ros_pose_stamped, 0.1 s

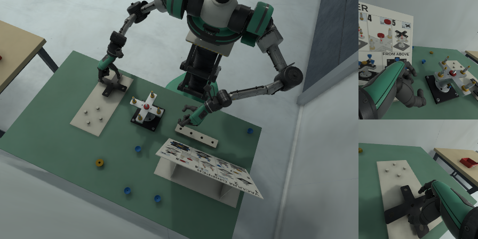R 513 -399 56, 25 25 -93, 71 -71 0, 47, tips 15 4 124, 15 89 125, 6 44 74, -10 40 66, -21 39 59. L 576 35 125, 2 -77 -64, -100 -3 0, 24, tips 16 -20 107, 17 -74 107, 7 -44 74, -9 -40 66, -21 -39 59. Base. Camera 951 120 1004, -37 -8 -92, -39 92 8
right_pose: {position: {x: 0.5127, y: -0.3995, z: 0.0563}, orientation: {x: -0.909, y: -0.376, z: -0.167, w: 0.070}}
right_gripper: {position: 0.0474}
right_thumb: {thumb_x: 0.0147, thumb_y: 0.0041, thumb_z: 0.1244}
right_index: {index_x: 0.0153, index_y: 0.0895, index_z: 0.1255}
right_middle: {middle_x: 0.0059, middle_y: 0.0435, middle_z: 0.0740}
right_ring: {ring_x: -0.0097, ring_y: 0.0403, ring_z: 0.0660}
right_little: {little_x: -0.0210, little_y: 0.0389, little_z: 0.0595}
left_pose: {position: {x: 0.5764, y: 0.0354, z: 0.1252}, orientation: {x: 0.651, y: -0.631, z: 0.302, w: 0.295}}
left_gripper: {position: 0.0240}
left_thumb: {thumb_x: 0.0161, thumb_y: -0.0198, thumb_z: 0.1066}
left_index: {index_x: 0.0166, index_y: -0.0738, index_z: 0.1072}
left_middle: {middle_x: 0.0065, middle_y: -0.0438, middle_z: 0.0739}
left_ring: {ring_x: -0.0095, ring_y: -0.0400, ring_z: 0.0661}
left_little: {little_x: -0.0210, little_y: -0.0392, little_z: 0.0594}
base: {forward: 0.0000, left: 0.0000, turn_left: 0.000}

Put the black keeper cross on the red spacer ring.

right_pose: {position: {x: 0.5171, y: -0.3951, z: 0.0450}, orientation: {x: -0.907, y: -0.380, z: -0.167, w: 0.071}}
right_gripper: {position: 0.0472}
right_thumb: {thumb_x: 0.0147, thumb_y: 0.0038, thumb_z: 0.1244}
right_index: {index_x: 0.0153, index_y: 0.0896, index_z: 0.1255}
right_middle: {middle_x: 0.0057, middle_y: 0.0436, middle_z: 0.0738}
right_ring: {ring_x: -0.0098, ring_y: 0.0406, ring_z: 0.0656}
right_little: {little_x: -0.0209, little_y: 0.0395, little_z: 0.0586}
left_pose: {position: {x: 0.5763, y: 0.0352, z: 0.1253}, orientation: {x: 0.651, y: -0.631, z: 0.302, w: 0.295}}
left_thumb: {thumb_x: 0.0168, thumb_y: -0.0190, thumb_z: 0.1063}
left_middle: {middle_x: 0.0065, middle_y: -0.0439, middle_z: 0.0737}
left_ring: {ring_x: -0.0095, ring_y: -0.0403, ring_z: 0.0652}
left_little: {little_x: -0.0208, little_y: -0.0392, little_z: 0.0595}
